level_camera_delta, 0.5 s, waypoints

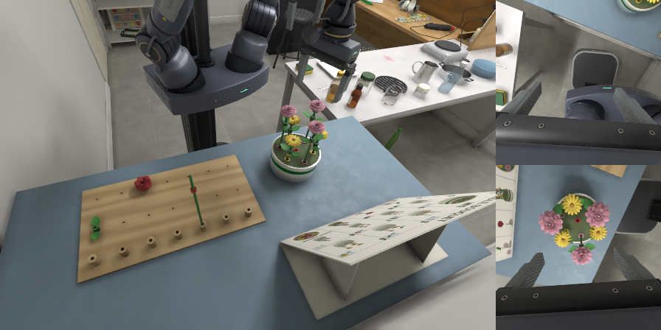R 199 329 546, 0 100 0, -69 0 72, 105. L 193 281 840, 0 100 0, -81 0 -59, 110. Camera 632, 4 76 64, 100 -6 0

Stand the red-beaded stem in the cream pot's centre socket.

R421508429500463500448 L499500499500500500500
